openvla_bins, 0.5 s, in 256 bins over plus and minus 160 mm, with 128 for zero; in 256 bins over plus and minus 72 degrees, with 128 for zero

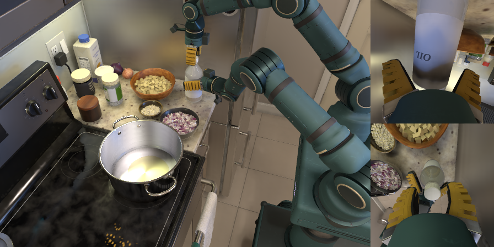R 34 -260 1216, 0 72 70, 29 -67 68, 54. L 40 -186 1280, -68 -32 66, -71 49 -50, 87. Camera 866, -1 -72 -70

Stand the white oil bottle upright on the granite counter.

128 124 123 128 129 129 153 135 131 119 128 127 127 255
